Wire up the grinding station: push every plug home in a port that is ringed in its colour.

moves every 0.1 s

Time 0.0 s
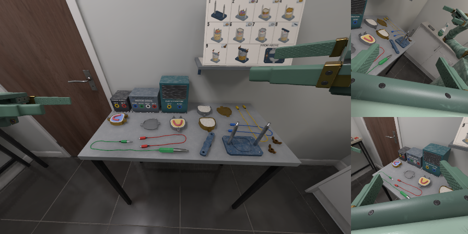C540 R542518304436525573572487568110e629555258 L431542307594517531535465413110e376586242

R500500499500500500491 L500500500500500500487
R501501501501500498500 L504498500498501498500
R502504503504499495472 L510494501494503496460
R503509507508498489500 L521488503487507491500
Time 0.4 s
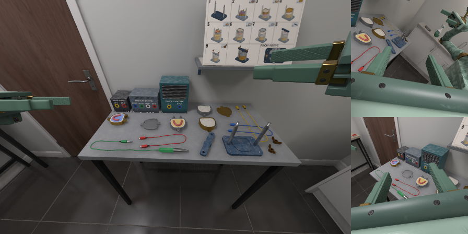C540 R543520305437525573571481568073e629555257 L434540308595515526530457415059e376585243

R505515511513496482463 L533481505479511485465
R507520515518495475500 L541475508471513480500
R508525517522493470500 L545470512465514476500
R508529516523491468500 L544468517462513475500e526511543
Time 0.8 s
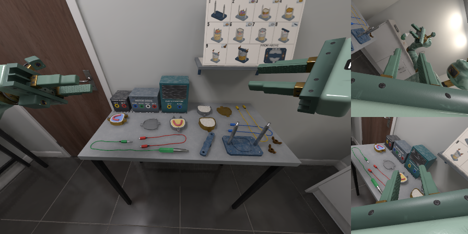C540 R546529312440529575548438562036e632557251 L452529312599491505496420441032e378583257

R509530514524490467500 L540468522460512475500e532515540
R508532510524488467500 L535470526460510475500
R506534506523486468500 L530473530459508475500
R504537501523484469500 L527479535458506475500
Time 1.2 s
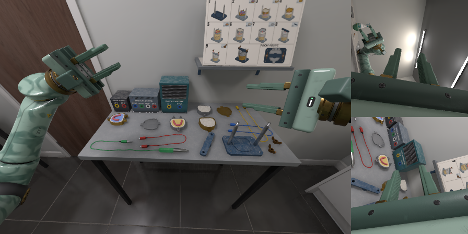C540 R548543316440531574499408538036e635558242 L466517324591459506459409499032e392588272

R503541497522481470500 L526486541458504476500
R501545489521479473500 L526501545460499479500
R499548481520477478500 L525519547463492483500
R497541478514481489500 L518531539473486492500
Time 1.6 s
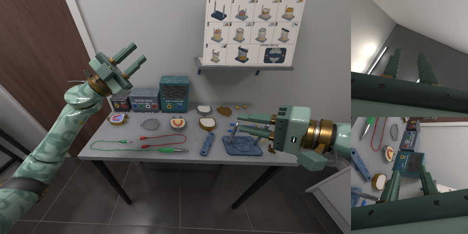C540 R548563310429533562459409502036e639555228 L477520343576446537435436541032e399592277

R496527481506489502500 L508535526485484501500
R495517484501494509500 L501536518491483507500
R496514487499498513500 L498538515493483511500
R500508498492506521500 L491548517493481519500e465449496
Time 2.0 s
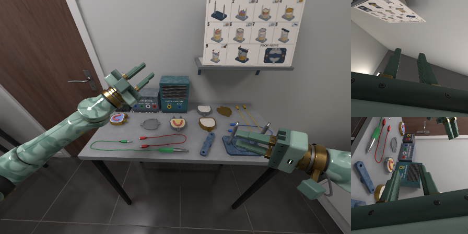C540 R546570304421523557471404498036e640552221 L479533351570459558432435535032e388580275

R504502508484512527500 L485559518491479526500e471447497
R504499511483512524500 L487554513491482526500e481455500
R503500511486510518500 L493542506492488522500e492466504
R504501510488509514500 L498535503492492520500
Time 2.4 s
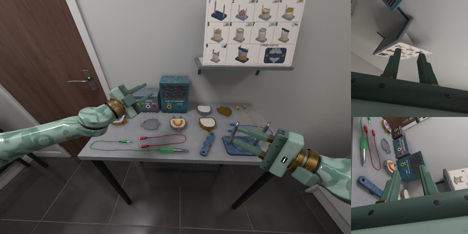C540 R548571309426510567509403524036e640553222 L474557357560493579453416528032e379562275

R503503509488508513500 L499534503492493520500
R503506512483510516500 L506539499489494525500
R502511516476512519500 L514547495485495533500
R500517517471513520500 L518550488480496539500
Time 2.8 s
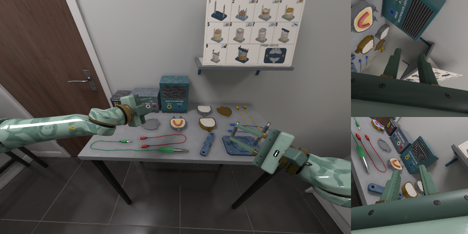C540 R548574315435513574537420547036e639555227 L478575356548530582487410541032e383553282

R497523515467513519500 L519546478477496541500e543461541
R491526512463512516500 L513537469476496543500e552456540
R486527507461510513500 L505525464478495544500e561453535
R482524502460510509500 L496514460479494543500e565450526
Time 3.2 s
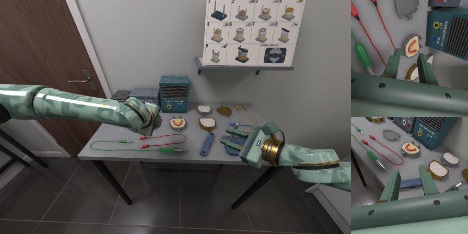C540 R544585320441541570561465571036e636556240 L482590343508574567535435568032e404535298

R481519497459510504500 L489504456480494543500
R486513493463510499500e484487540 L485499452479495540500
R497507491469510493500 L485500451477496534500
R504503492478508490500 L489501458480496525500
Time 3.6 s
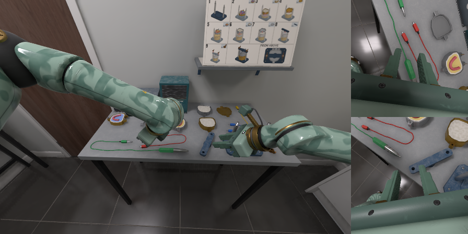C540 R540590318453574549571498571036e630550256 L475590324460582541554485583032e429516301

R506501494486505492500 L494501471486497515500
R505500497492503495500 L497501483491498508500
hold
R500500499
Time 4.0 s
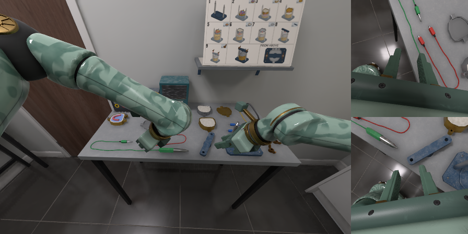C540 R542591317460581543573500568036e628546260 L473591318450581531553500585032e437512301

hold
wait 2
R500499500
R500494499e500501498 L500494499e504487495
R499485499e499498497 L500485498501500500500e509471488
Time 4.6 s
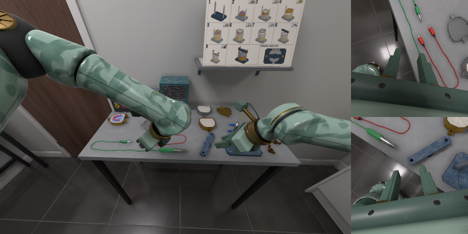C540 R542591317460581543573500568036e628548260 L474591318450581531553500585032e438512300

R499477498501500500500e498493496 L500477498e510463485
R500474498e497489495 L500474498e508464485
R500475499e497487496 L500474500e506466487
R500480500e497489496 L500479500e506471489
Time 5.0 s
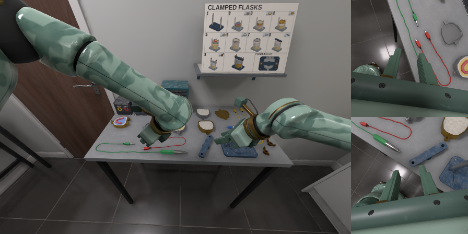C540 R542589321460581544573499568036e627552263 L474589322450581532553499585032e442505298

R500486501499500500500e497492496 L500486500e507478493
Re497499498 L500494501499500500500e505488497
R499500500 Le503496499
L500501500
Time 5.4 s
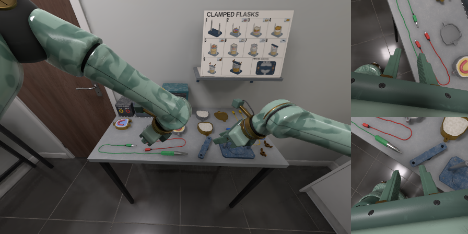C540 R542592323460581543573500568036e626556263 L474592324450581531553500585032e444504298

hold
hold
hold
B501498500
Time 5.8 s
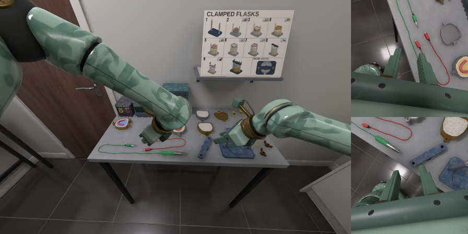C540 R542592323460581543573500568036e626556263 L474591323450581531553500585032e444504298

B504493500
B507488500
B509484500
B512479501
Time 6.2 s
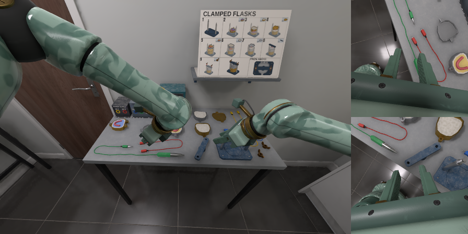C540 R542592323460581543573500568036e625556263 L474591323450581531553500585032e443504297

B514475501
B516471501
B518467500
B521463500
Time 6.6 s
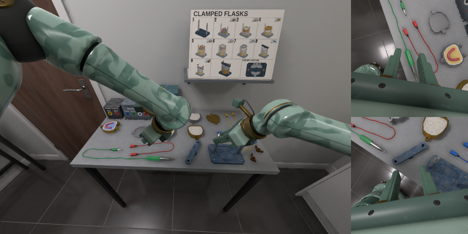C540 R542591323460581543573500568036e624556263 L474591323450581531553500585032e442504297

B523461501
B524458501
B525456501
B526454501
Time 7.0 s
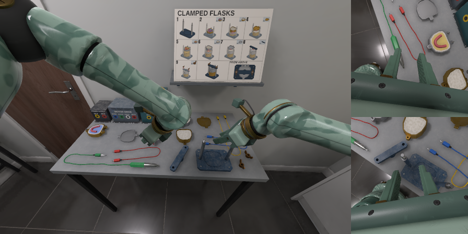C540 R542591323460581543573500568036e623556262 L474591323450581531553500585032e442504296

B527453501
B527452501
B527451501
B527452501
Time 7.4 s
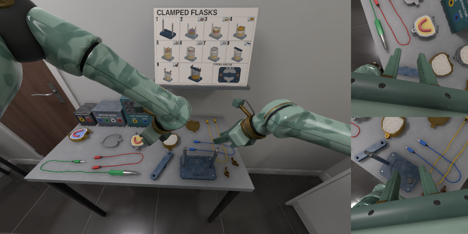C540 R542591323460581543573500568036e623556262 L474591323450581531553500585032e442504296

B527453501
B526453501
B525455501
B525457501
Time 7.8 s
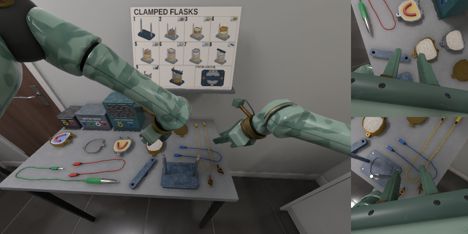C540 R542592323460581543573500568036e623556262 L474591323450581531553500585032e442504296

B523459500
B521462500
B519466501
B518470501
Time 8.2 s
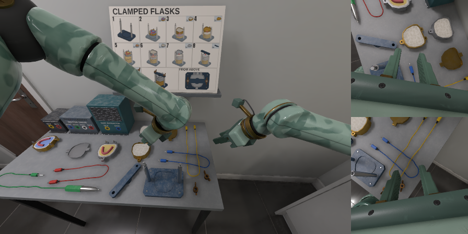C540 R542592323460581543573500568036e624556263 L474591323450581531553500585032e442504297

B515473501
B513477500
B510482500
B508487500
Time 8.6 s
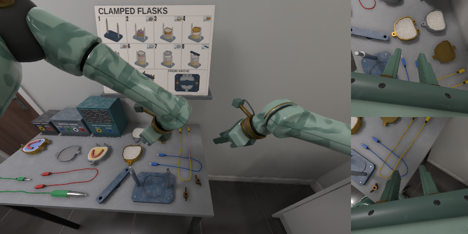C540 R542592323460581543573500568036e625556263 L474591323450581531553500585032e444504297

B505491500
hold
hold
hold
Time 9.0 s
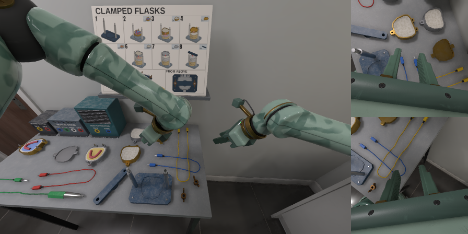C540 R542591323460581543573500568036e626556263 L474591323450581531553500585032e444504298

hold
hold
L502505500500496500500
L502512500500490500500
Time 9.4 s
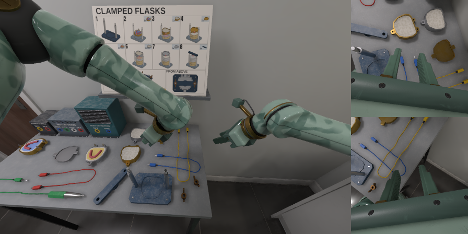C540 R542591323460581543573500568036e626556263 L475593324449581529549500587032e445504298

L504523501500481500500
L507534501501474500500e521534515
L509545500501473500500e513552521
L509552498500477500500e507562520
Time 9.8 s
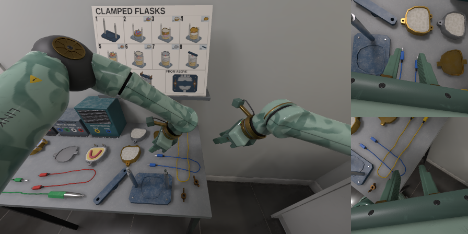C540 R542592323460581543573500568036e626556263 L478609324442581509515500599032e453519304

L507553496500486500500e503562515
L505549494e503549508
L503535495
L502521497501500499500
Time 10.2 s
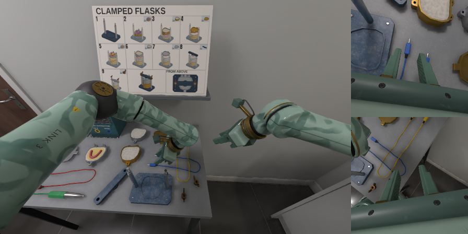C540 R542592323460581543573500568036e626556263 L480628322441581504506500600032e455540308

L501509499
L500503499
hold
hold
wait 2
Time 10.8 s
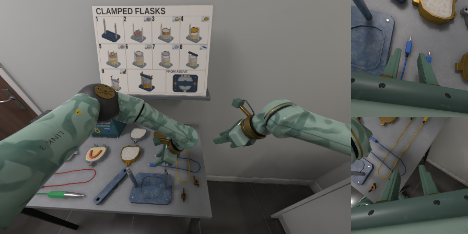C540 R542592323460581543573500568036e626556263 L480629322441581504506500600032e456542308

L495504500e493508502
L490509500e486515503
L486516500e486517502
L485519500500501500500e489516501
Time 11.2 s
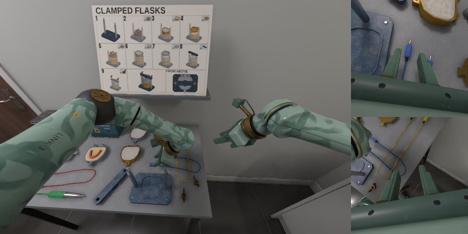C540 R542591323460581543573500568036e626556263 L477633322441581504506500600032e451546309

L490518499
L495514499
L498508500
L500504499
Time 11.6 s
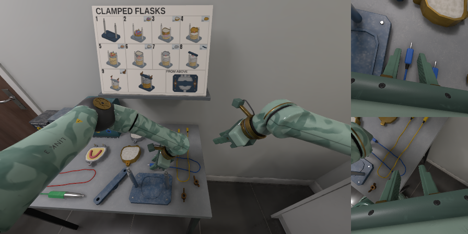C540 R542592323460581543573500568036e626556263 L474639322441581504507500600032e449551309

hold
L500500500
L500500500500500500468
hold
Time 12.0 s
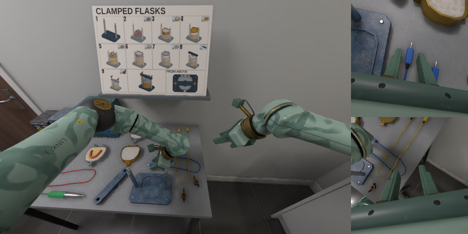C540 R542592323460581543573500568036e626556263 L474640322441581504507500600015e449552309

hold
hold
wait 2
R494502500500499500500 L498494500
R486506502500498500500 L495487501
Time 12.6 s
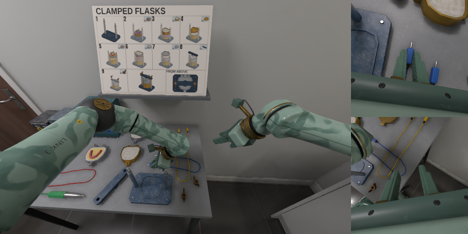C540 R541592323460581543573500568036e625556264 L473639322441581504507500600012e449551309

R475512504501496500500 L488477502500501500500
R465517505501494501500 L481469503500502500500
R458521506501494501500 L472466505499506500500
R455521506501493501500 L463466507499511501500
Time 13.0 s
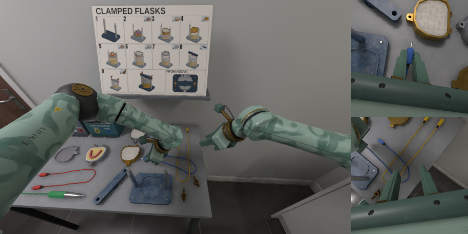C540 R528599326456580541568500573036e617562273 L466627324442581507512500599012e439540309

R455522506501493501500 L457468508500515501500
R455522507501493501500 L455471508500517501500
R455521507501493501500 L458475508500516501500
R456522506501493501500 L464478507500513501500
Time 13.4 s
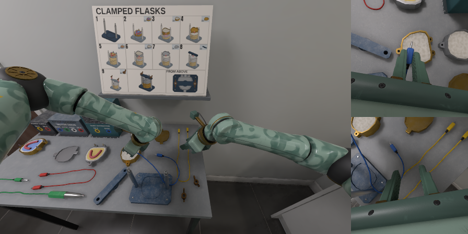C540 R508608329451579536560500580036e602570282 L447615328445581521535500593012e418531304

R459525505501494501500 L475484505500509500500
R463528505501495501500 L485491502500506500500
R469531505501496500500 L493496501
R475531504
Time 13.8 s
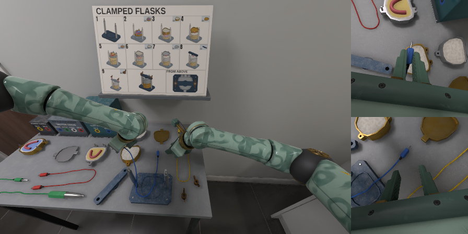C540 R492620331448579533553500585036e588577286 L440610329448581527545500589012e408529300

R483524502 L500499500
R491516501
R497508500
hold
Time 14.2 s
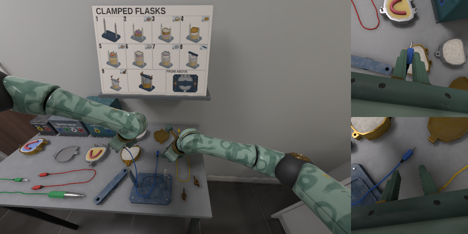C540 R487628332448579533553500585036e582582286 L439610329448581526545500589012e408529300

R500500500
hold
hold
R500499500e503488506
Re503474512
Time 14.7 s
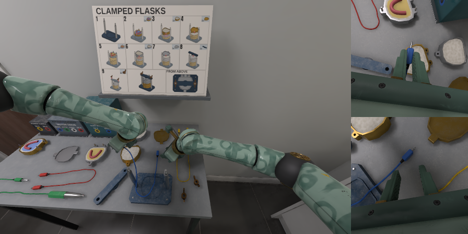C540 R487628332447579533553500585036e582580287 L439610329448581526545500590012e408529300

R501498501e502467514
R501498501501500500500e500465513
Re497466512
R501499501e493465511
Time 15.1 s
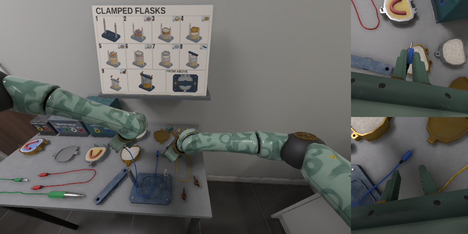C540 R487628332447578533553499585036e582565293 L439610329448581526545500590012e408529300

Re494475507
hold
hold
R496498501500506500500
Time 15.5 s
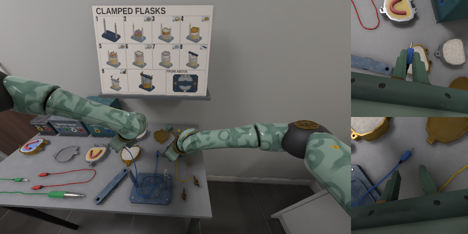C540 R487629332447578533553500585036e580559294 L439610329448581526545500590012e408529300

R491498503499513499500
R484498504499522499500
R480497505499528498500
R483497505499525499500
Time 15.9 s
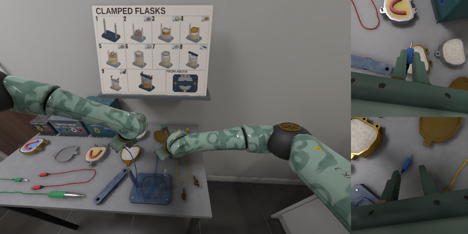C540 R481628334460580544575501566036e570562296 L439610329447581526545500590012e408529300

R489497503499518499500
R495498501500509499500
hold
hold
